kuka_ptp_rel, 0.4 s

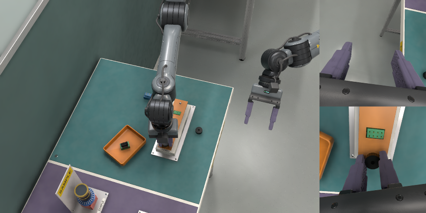R joints 44 -1 0 47 0 -91 -6, 657 -235 72, 0 1 -100, -12 99 1, 24. L joints 32 29 -56 102 -12 -62 -115, 592 71 149, 74 -13 -66, -17 -99 0, 68. Torso joints 549. Base. Camera 1259 -64 1302, -51 -15 -85, -15 98 -8

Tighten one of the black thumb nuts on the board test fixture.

R: PTP_REL {A1 1.61, A2 -2.16, A3 -1.41, A4 -2.88, A5 22.83, A6 1.50, A7 27.40}
R: GRIP(14.1)
